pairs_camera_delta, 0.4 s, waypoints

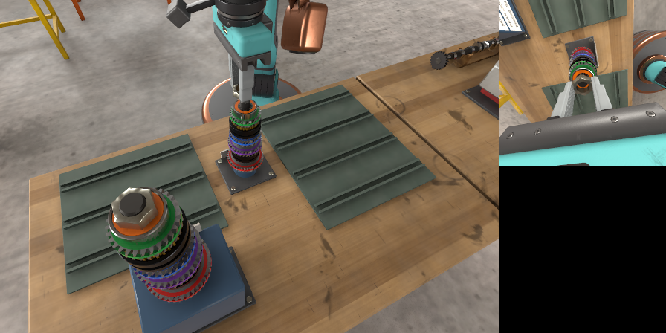R -15 -140 472, -2 57 82, -42 -75 52, 29. Camera 559, 1 -58 -82

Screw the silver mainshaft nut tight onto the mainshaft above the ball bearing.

position x=+7 y=+2 z=+4 rotation rx=+0.1 ry=+0.1 rz=-0.5 grip=-7
